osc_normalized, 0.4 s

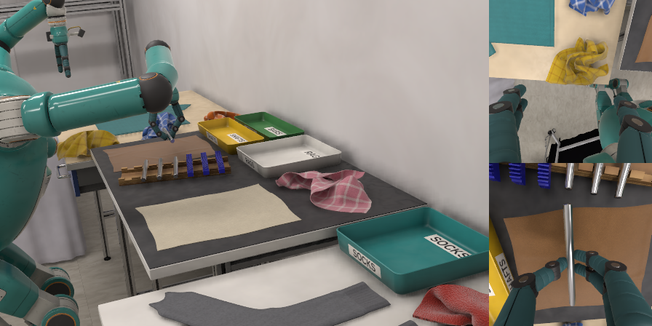R 490 -56 67, 0 0 -100, -100 8 0, 6, tips 0 -12 145, 12 11 146, -12 11 146. L 267 381 230, 0 0 -100, 0 -100 0, 126, tips 0 75 145, 12 -74 147, -12 -74 147. Base. Camera 115 -1749 498, 32 90 -30, 93 -36 -8

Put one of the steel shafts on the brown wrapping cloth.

[0.250, 0.218, -0.165, -0.007, 0.002, 0.057, 1.00, 0.000, 0.000, 0.000, 0.000, 0.000, 0.000, 0.000, 0.000, 0.000, 0.000, 0.000, 0.000, 0.000, 0.000, 0.000, -1.00, 0.000, 0.000, 0.000, 0.000, 0.000, 0.000, 0.000, 0.000, 0.000, 0.000, 0.000, 0.000]
